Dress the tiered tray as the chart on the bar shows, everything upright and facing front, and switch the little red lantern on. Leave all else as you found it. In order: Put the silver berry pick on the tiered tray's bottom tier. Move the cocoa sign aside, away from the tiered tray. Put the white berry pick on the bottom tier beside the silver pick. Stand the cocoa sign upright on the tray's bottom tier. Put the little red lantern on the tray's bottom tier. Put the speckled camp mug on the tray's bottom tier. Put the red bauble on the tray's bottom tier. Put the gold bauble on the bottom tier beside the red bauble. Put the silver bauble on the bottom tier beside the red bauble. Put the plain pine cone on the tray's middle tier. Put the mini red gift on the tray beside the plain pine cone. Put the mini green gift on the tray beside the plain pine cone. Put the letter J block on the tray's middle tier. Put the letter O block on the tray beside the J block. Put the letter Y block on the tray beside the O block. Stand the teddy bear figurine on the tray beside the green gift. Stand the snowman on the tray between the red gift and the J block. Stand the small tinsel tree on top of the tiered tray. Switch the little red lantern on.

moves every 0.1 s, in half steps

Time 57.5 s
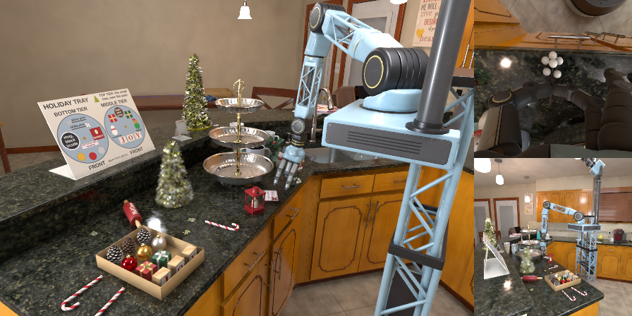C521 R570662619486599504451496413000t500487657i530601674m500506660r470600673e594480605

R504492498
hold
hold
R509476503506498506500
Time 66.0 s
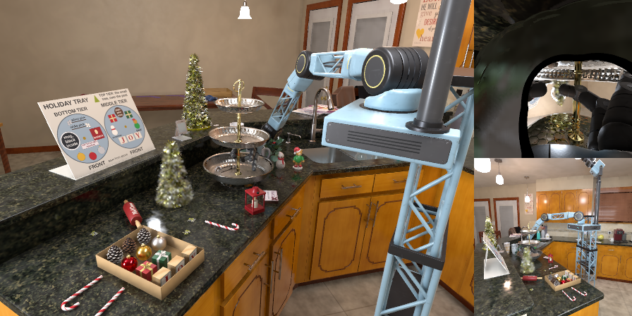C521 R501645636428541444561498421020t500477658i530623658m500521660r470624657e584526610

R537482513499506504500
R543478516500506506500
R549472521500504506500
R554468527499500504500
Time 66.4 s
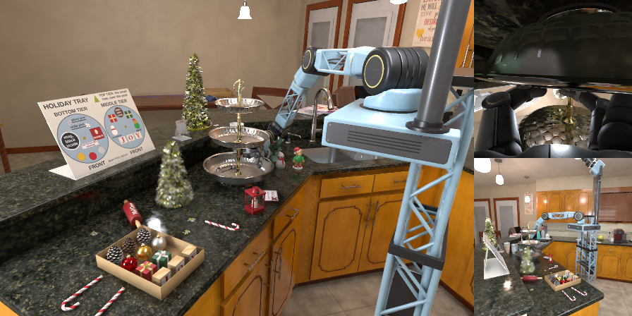C521 R510640640425539447557499418020t500477658i530623659m500521660r470625657e591522612

R553468528497494503500
R552470530496490502500
R550472528497488497500
R554474527497488494500
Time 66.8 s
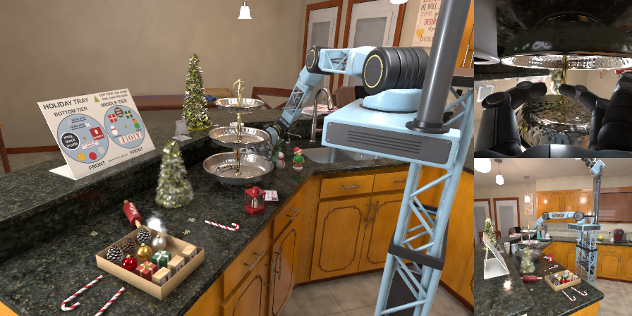C521 R520635645427537443561498420020t500477658i530623659m500521660r470625657e595521613

R560472527500492492500
R571472527503500489500e531464505
R581472525507510487500e548434504
R587474519508516486500e545422502
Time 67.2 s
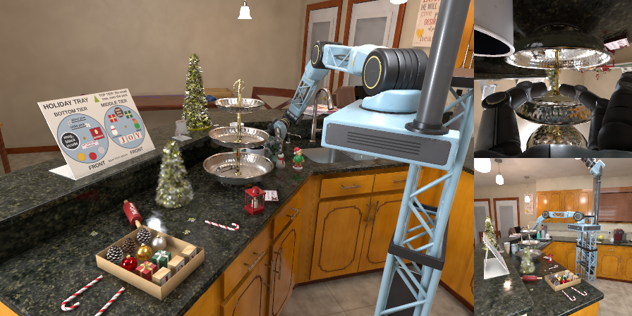C521 R536629651430544443561495421020t500477658i530623659m500521660r470625657e601514613

R571478512508518488500e537422496
R550488503507518490500
R524494501
R510498501
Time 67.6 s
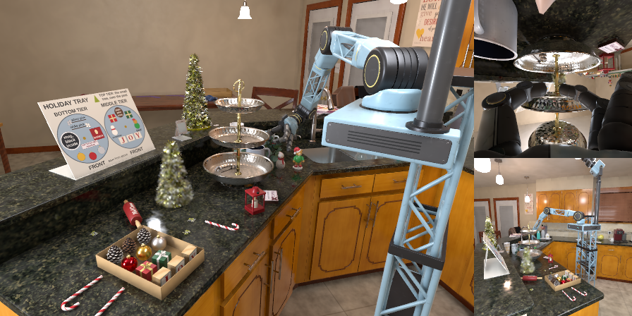C521 R547626653427551454551495414020t500477658i530623659m500521660r470625657e607501613

R500500500
hold
hold
Rt500492508m500508507
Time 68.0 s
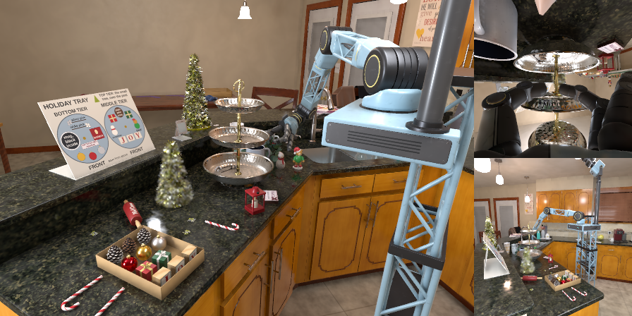C521 R547626653428551454551495414020t500477658i530623659m500521660r470625657e607501613

Rt500473518m500529518
Rt500447520m500547519
Rt500441511m500554510
Rt500457502
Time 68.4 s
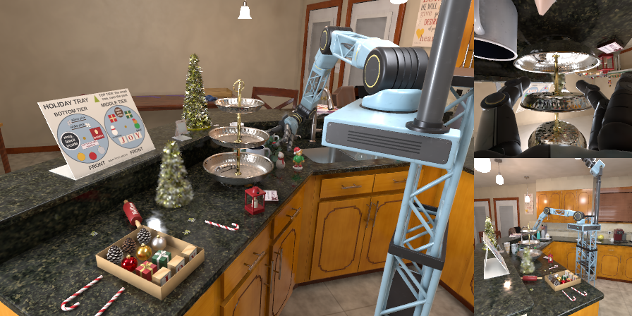C521 R547626653428551453551495414110t500433680i530623659m500566681r470625657e607501613

Rt500477497m500524497
Rt500489497
hold
R503498500501502499500t500499499i500502498m500501500
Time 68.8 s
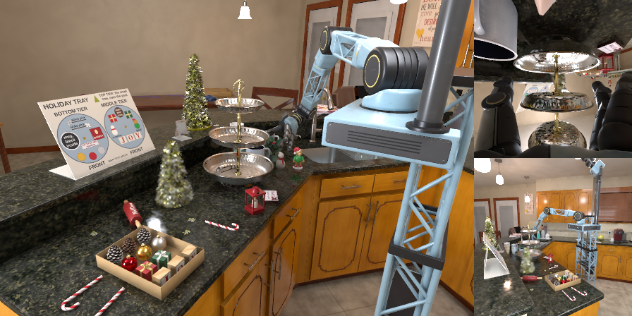C521 R547626653428551453551495414152t500408677i530623659m500589678r470625657e607501613

R520492502501512496500i500503497
R543484505503522494500t500501499i500502498m500499500
R565478501505536491500t500499500
R575476494507546487500t500503501i500500499m500493502r500496504
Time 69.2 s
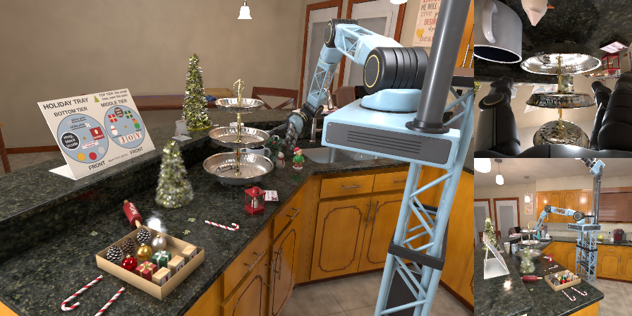C521 R555623654424555466538495408152t500409676i530622660m500589679r470625657e612491611

R570478484507552484500t500502500i500503497m500498500r500500501
R560482477505554483500t500504499m500497499
R550488470504554482500t500502499m500498499r500501499e544408462
R543490466501554482500t500503499m500497499
